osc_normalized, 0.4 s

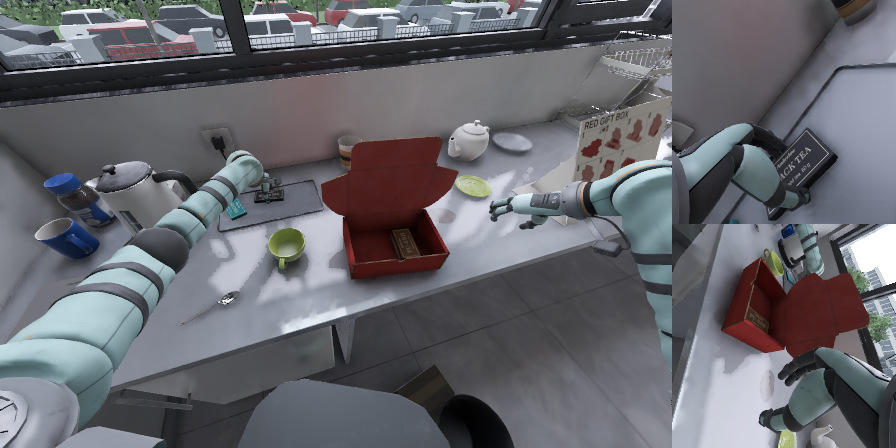R 524 -325 1002, 35 -15 -93, 40 91 1, 43, tips 12 11 105, 18 67 106, 3 68 105. L 693 336 866, 0 0 -100, -97 -26 0, 48, tips 13 -9 105, 18 -69 105, 4 -70 105. Base. Head 8 42. Camera 133 11 1382, 66 10 -75, 14 -99 -2

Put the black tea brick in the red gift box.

[0.000, 0.000, 0.000, 0.000, 0.000, 0.000, -0.09, 0.000, 0.000, 0.000, 0.000, 0.000, 0.000, 0.000, 0.000, 0.000, 0.000, -0.003, 0.101, 0.000, 0.000, 0.000, 0.21, 0.000, -0.012, 0.000, 0.001, 0.014, 0.000, 0.000, 0.021, -0.001, 0.000, 0.000, 0.000, 0.000, 0.000]
